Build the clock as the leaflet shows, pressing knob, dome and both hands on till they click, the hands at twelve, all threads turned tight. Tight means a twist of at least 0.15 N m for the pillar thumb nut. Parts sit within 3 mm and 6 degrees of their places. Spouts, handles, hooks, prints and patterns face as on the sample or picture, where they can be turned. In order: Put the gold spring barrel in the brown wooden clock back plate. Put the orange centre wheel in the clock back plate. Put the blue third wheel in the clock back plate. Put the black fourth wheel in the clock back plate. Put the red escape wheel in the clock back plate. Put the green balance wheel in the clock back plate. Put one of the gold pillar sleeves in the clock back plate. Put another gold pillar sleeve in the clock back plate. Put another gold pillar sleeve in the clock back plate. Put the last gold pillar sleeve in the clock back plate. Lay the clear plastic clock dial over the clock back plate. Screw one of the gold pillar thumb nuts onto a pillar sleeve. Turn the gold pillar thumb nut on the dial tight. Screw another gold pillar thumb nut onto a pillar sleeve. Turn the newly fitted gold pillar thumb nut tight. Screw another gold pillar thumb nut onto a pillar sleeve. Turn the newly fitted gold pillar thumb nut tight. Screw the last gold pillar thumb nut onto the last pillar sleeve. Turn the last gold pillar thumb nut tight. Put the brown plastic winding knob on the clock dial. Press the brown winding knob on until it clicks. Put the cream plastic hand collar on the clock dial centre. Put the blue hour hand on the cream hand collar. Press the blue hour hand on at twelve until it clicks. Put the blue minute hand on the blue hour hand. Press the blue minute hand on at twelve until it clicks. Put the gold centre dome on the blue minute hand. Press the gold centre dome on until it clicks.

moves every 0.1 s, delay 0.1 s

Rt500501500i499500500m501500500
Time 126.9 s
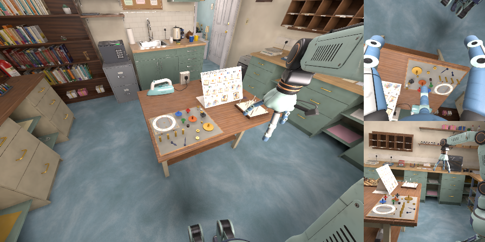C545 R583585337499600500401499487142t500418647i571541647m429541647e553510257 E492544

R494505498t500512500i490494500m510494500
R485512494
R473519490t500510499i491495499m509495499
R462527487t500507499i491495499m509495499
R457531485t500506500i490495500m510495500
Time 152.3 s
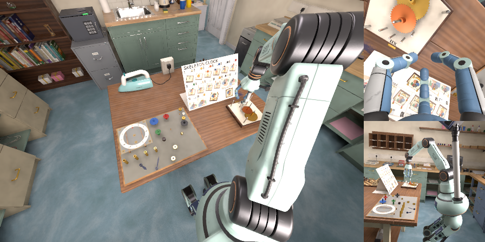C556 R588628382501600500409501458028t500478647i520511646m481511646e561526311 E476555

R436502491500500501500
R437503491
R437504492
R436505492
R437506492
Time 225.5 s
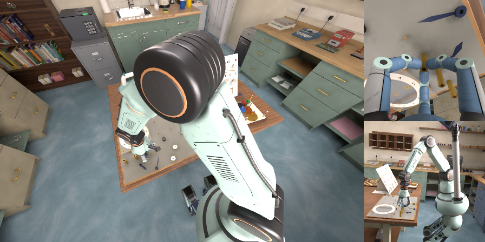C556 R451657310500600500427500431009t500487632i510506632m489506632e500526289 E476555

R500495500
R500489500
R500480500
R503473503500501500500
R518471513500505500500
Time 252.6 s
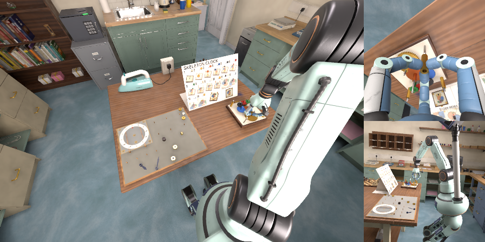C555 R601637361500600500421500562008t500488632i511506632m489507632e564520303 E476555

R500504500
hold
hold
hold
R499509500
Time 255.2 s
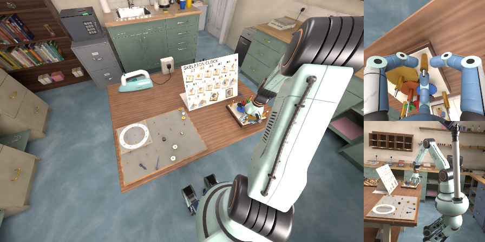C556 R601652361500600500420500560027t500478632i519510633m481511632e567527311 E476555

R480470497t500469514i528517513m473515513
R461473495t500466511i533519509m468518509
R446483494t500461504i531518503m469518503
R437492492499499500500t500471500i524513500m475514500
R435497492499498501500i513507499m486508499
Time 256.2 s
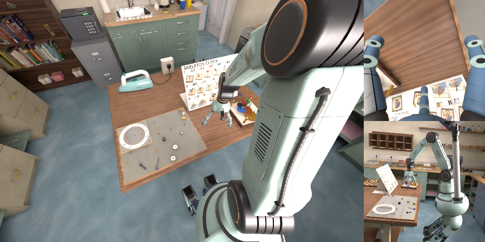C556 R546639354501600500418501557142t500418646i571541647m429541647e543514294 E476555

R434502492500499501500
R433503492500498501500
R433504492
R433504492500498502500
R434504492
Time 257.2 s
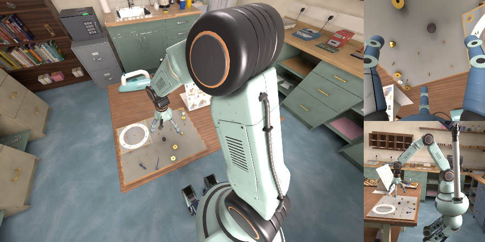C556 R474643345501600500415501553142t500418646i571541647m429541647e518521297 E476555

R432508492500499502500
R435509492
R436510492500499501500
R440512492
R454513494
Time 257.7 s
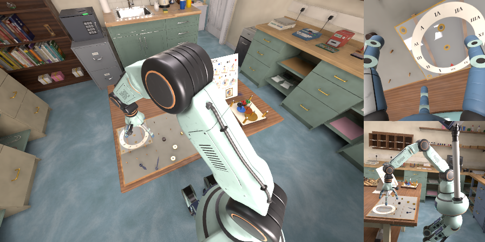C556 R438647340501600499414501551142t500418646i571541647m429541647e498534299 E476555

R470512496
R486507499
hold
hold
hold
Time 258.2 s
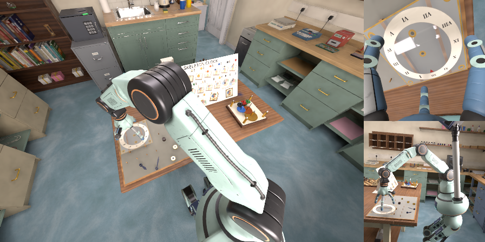C556 R427651339500600499414500551142t500418646i571541647m429541647e489543300 E476555

R501509500
R502518500
R502518500
R501513500
R500507500
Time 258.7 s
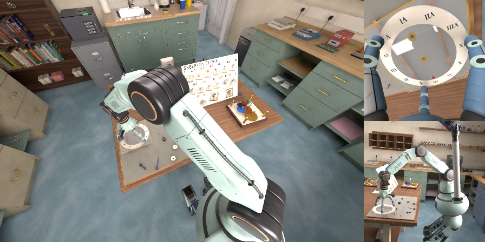C556 R428657339500600499414500551142t500418646i571541647m429541647e488545301 E476555

hold
hold
R499503501i499500500
R498504503
R493504509m501500500
R487504516
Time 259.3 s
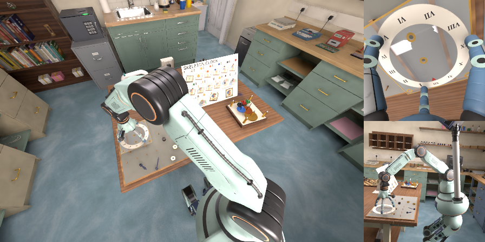C555 R427658340500600499414500551142t500417646i572540646m429540647e487546302 E476555

R484504519t500502501
R483504520i498502500m501501500
R483504520t500503501
R484504519501497500500m501502500
R487504516501483500500t500503501i497502501
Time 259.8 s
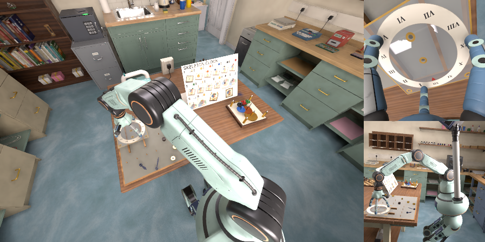C555 R420658349500600499414500551142t500417646i572540646m429540646e483556305 E476555

R490504513500468500500
R493504510500460499500m501501501
R494504507500458499500
R494504506500457500500t500502501
R495504506500455500500t500502501i498499501
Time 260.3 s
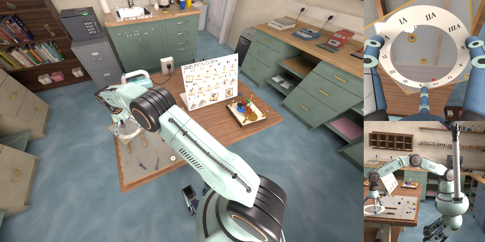C555 R415658355500600499400500498142t500418647i571543646m428542646e480565308 E476555

R495504505501456500500m503500501
R494505505500456500500i499498501
R494505506500458499500
R494505507500461499500m503499501
R495504505500476500500i498497502
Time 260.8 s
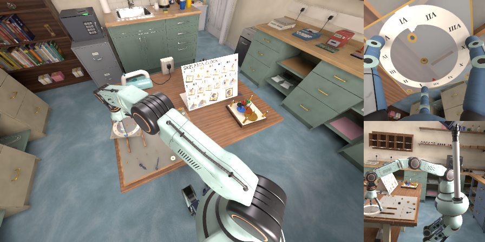C555 R412658359500600500433500426142t500419647i571542646m429543646e479572309 E476555

Ri497497502
Rm502497501
Rt500501500m501497501
Rt500500501i496497502m501496501
R500501500t500500501
R500497500t500500501i495497502m501496501
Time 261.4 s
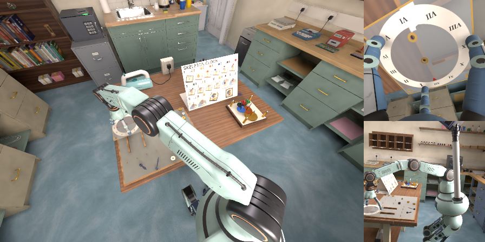C555 R411658360500600499450499414142t500419647i572542646m430542647e478574309 E476555

R499493501t500500499i496497502
R499489501m500499500
R500486500t500499499i501501499m499501499
R500487499i502502498m499502499
R500493500
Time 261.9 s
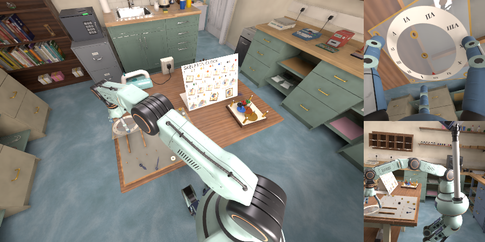C556 R411653360500600500450500414142t500418647i568540648m430539647e479572309 E476555

Ri502501499
R500500500
hold
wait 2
R501493499502496501500t500512500i489494500m511494500
R501487497504490501500
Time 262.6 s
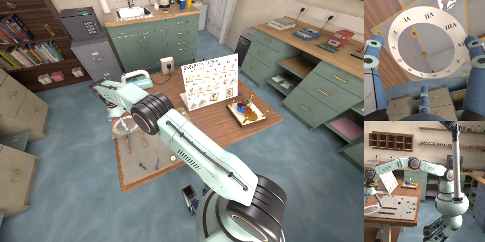C556 R411652360500600500450500414142t500418647i571541646m430541646e479571308 E476555

R503485493507481502500t500511500i490494500m510494500
R504486491511472502500t500507500i491494500m509494500
R505487489514467501500t500506500i490494500m510494500
R505490488516465500500t500505500i490494500m510494500
R505493488516466499500t500506500i496498500m504498500
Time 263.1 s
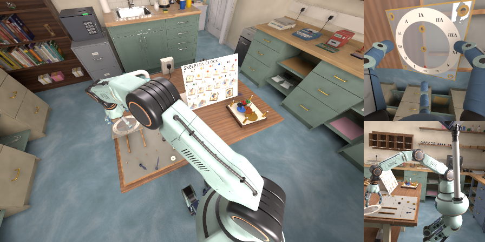C556 R412645356494599515488515402111t500434647i554531647m446531647e484552302 E476555

R505494487517466497500t500507500i496498500m504498500
R505495487518467495500t500508500m502499500
R505496487519468493500i487492499m513493499
R505498488519469491500t500501500i499499500m501500500
R505499488520469490500t500502500i496498500m504498500
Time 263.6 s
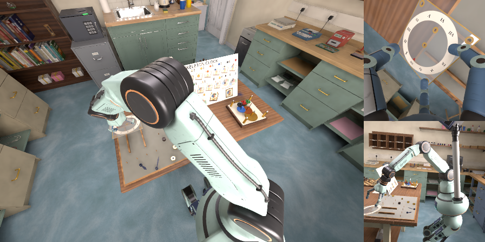C556 R415641350482589542553545428086t500445647i543525646m457525647e491535292 E476555

R505500489521470488500t500501499i505503500m495503500
R505500488521471487500
R505501488522472486500
R504502490523474485500
R504502490524475483500
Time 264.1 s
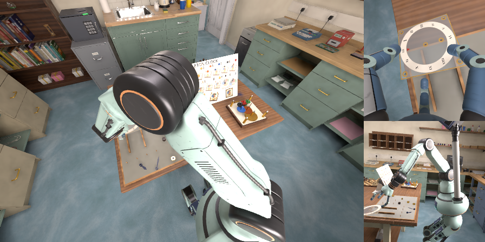C556 R418641345474575561587546481091t500446646i546527647m454527647e491532287 E476555

R504503489524477482500
R504505489525478481500
R505507490525480480500
R505508490525481479500
R504510490525483479500
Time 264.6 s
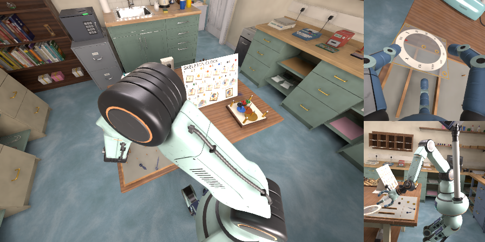C556 R420642340467553578594507534092t500446646i547527646m453527646e486535283 E476555

R504514490526485478500
R504518491524488480500
R503520493517492485500
R502517496509496492500
R501510499
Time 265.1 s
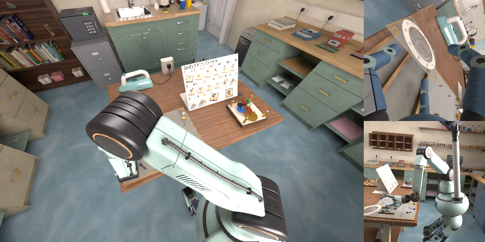C556 R422649335463532587576456549092t500446646i547527646m453527646e475548282 E476555

hold
R501501500
hold
R500500501
R498501507501501500500
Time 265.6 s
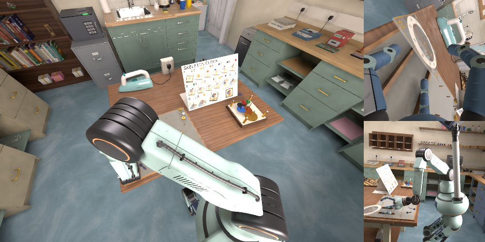C556 R422652335462530588574452548092t500446646i547527646m453527646e473551282 E476555

R497502512
R496503514
R495503515501500501500
R494503515
R493503514500500500500
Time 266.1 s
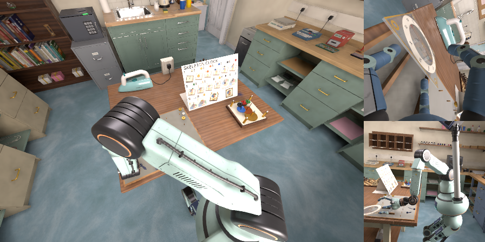C556 R420653341463528588574452546092t500446646i547527646m453527646e473554285 E476555

R495501512
R497499509
R498499504
R499499501
hold
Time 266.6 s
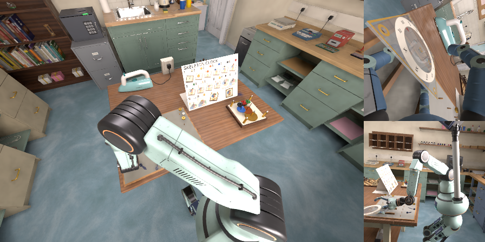C556 R418654346463528588574452546092t500446646i547527646m453527646e473555288 E476555

hold
Ri490495500
Ri484491501
Ri485491501
Ri478487494
Ri479487493
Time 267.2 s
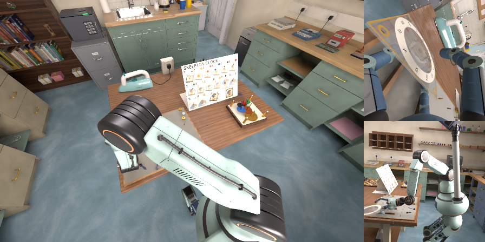C556 R418654346463528588574452546081t500446646i532519647m453527646e473555288 E476555

Ri479488491
Ri483490492
Ri484491492
Ri486492492
Ri486492492
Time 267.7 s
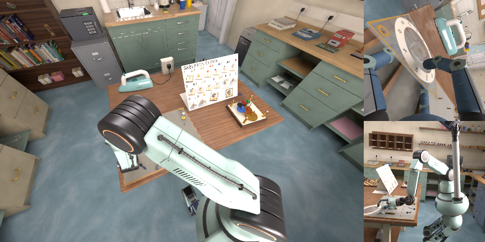C556 R418654346463528588574452546058t500445646i503502635m453527646e473555288 E476555

Ri489494493
hold
hold
R500498500i497498497
R500495500i495497496
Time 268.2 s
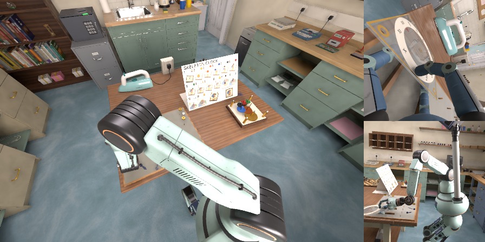C556 R418653346463528588574452546063t500446646i491495628m453527646e473555288 E476555

R500491500i494497496
R500488500i494497496
R500486500
R500486500i496498494
R500489500m504502500
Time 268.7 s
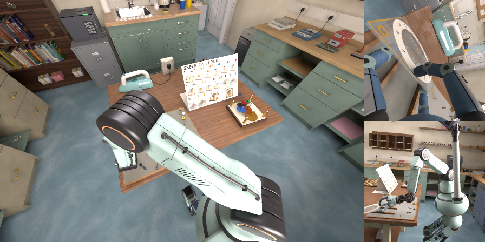C556 R418648346463529588574452547066t500444646i489494628m450525646e475551287 E476555

R499491500i497499493
hold
hold
hold
hold
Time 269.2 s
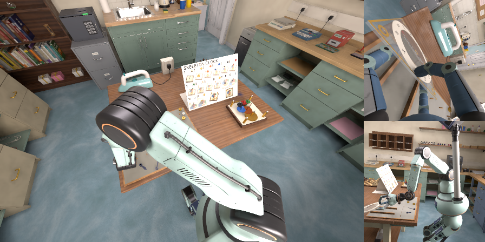C556 R418645346463529588574452547065t500444646i491495626m451526646e477548287 E476555

R501499500501500501500
R501498500502500501500
R500496499502500501500
R500495498503500501500
R501493498504500501500
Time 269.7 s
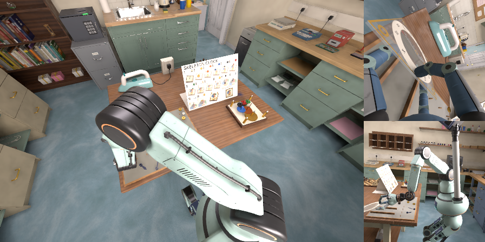C556 R418644346463526589575452546065t500444646i491495626m451526646e477548287 E476555

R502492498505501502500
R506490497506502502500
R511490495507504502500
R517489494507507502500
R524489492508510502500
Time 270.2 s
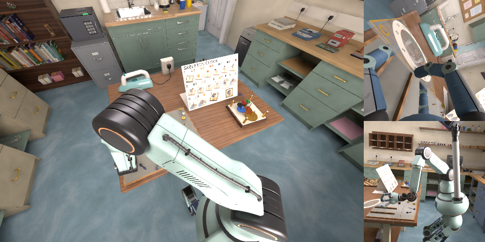C556 R422639344466516593578450537066t500444646i490495625m450526646e476548285 E476555

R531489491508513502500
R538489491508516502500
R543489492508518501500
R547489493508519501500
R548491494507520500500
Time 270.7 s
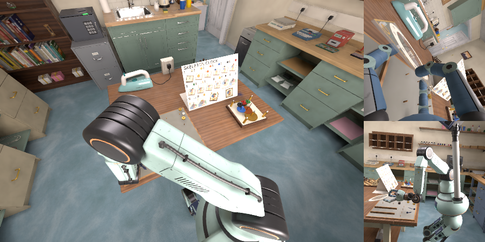C556 R445632339496501600586449504066t500443646i491496627m450525646e474548280 E476555

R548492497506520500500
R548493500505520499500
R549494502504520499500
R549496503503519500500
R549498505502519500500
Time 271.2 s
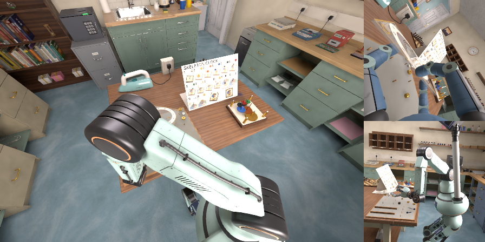C556 R470628338527494596581448474065t500443646i492496627m450525646e474548281 E476555

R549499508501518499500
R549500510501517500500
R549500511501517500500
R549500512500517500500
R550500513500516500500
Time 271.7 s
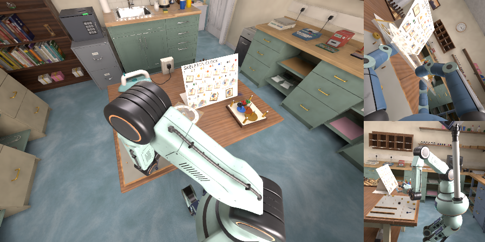C556 R497628342556492582569448449065t500443646i492496627m450525646e479548291 E476555

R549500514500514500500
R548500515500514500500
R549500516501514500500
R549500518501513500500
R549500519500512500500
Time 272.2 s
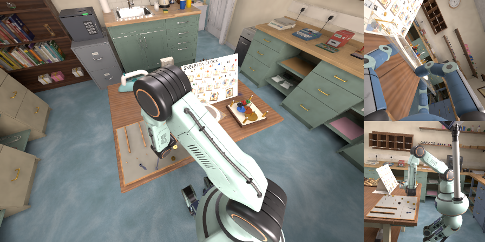C556 R525628349576492565553449432065t500443646i492496627m450525646e490547304 E476555

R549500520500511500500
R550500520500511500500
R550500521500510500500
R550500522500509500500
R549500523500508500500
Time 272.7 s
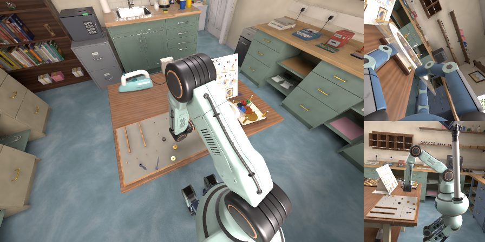C556 R553628360588493547538449423065t500443646i492496627m450525646e505547318 E476555

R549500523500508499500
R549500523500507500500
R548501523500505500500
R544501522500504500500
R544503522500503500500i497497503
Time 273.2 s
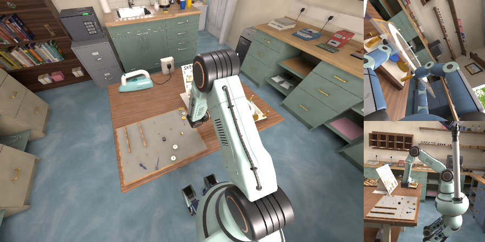C555 R579628371593493535527449418068t500442646i491496624m447524646e524548328 E476555

R540505519500502499500i494494500
R531505514i492492498
R521505510i491492496
R514506507500500499500i488492490
R509505505i486493484
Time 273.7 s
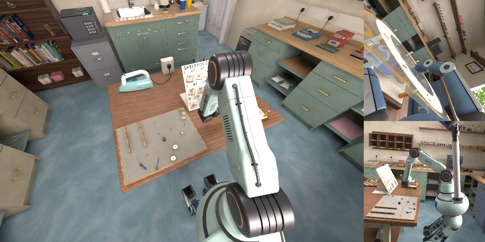C555 R594630378594493532524449418067t500442646i493493633m448525646e535551332 E476555

R506503504
R505502502
hold
R503500502
hold
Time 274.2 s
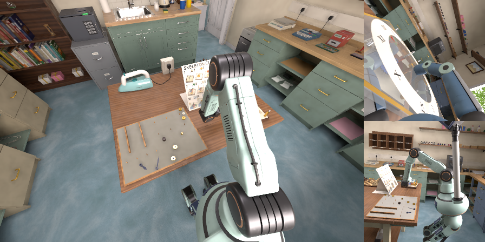C556 R596632379595494532524448418070t500442646i491493630m446524645e536552333 E476555

hold
hold
hold
hold
hold
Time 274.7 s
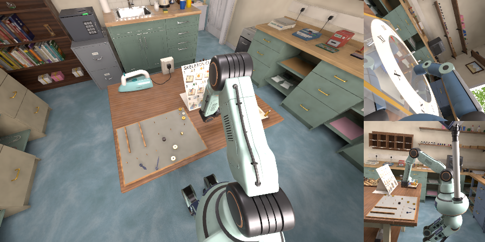C556 R596632379595494532524448418070t500442646i490493630m446524646e536553333 E476555

hold
hold
R498495500
R496490498
R497486498
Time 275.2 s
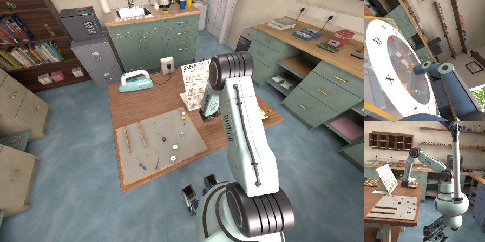C556 R595630379595493532524448418070t500442646i490492629m447525646e536552333 E476555

R500485500500500499500
R510491503
R519498506499501499500
R524503507
R524505508
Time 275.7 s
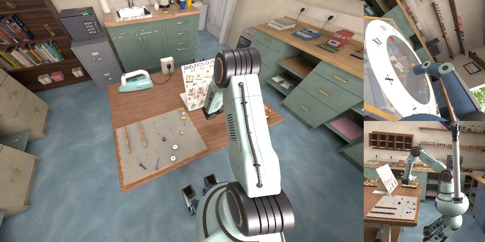C556 R601626380595492531522447418070t500442646i490492629m448525646e538549331 E476555

R523505507
R522505507499500500500
R519506506
R517506505
R515506505500500500500
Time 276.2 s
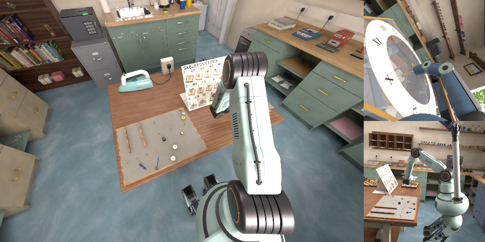C556 R613629383595492531522446418070t500442646i490492629m448525646e546552334 E476555

R513506504
R508504502
hold
hold
hold
hold
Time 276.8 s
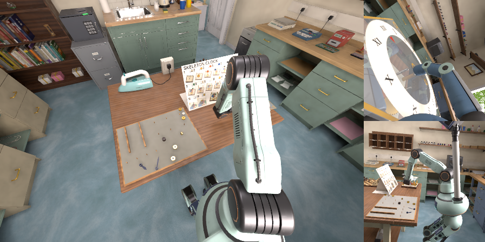C556 R617631385595492531522446418070t500442646i490492629m448525646e550555335 E476555

R499500501
R499501501
R499502500501500501500
R499502500
R500502500
R500503500
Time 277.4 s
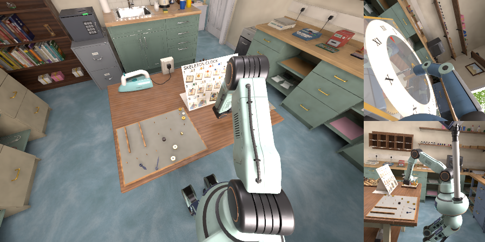C556 R617632385595493531522447418070t500442646i490492629m448525646e550555335 E476555

R500503500
R500504500
R500504500
R500504500i500502496
R500504500i501504496
